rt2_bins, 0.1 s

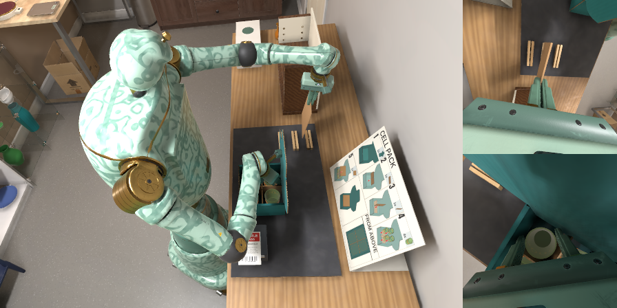R 375 22 80, 29 29 -91, 71 -71 0, 60. L 544 265 232, -17 -4 -99, -98 12 16, 2. Base. Camera 351 -621 1158, -10 57 -81, 99 1 -12

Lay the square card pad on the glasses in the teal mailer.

0 127 128 140 128 128 128 91 111 129 131 122 139 143 254 128 128 128
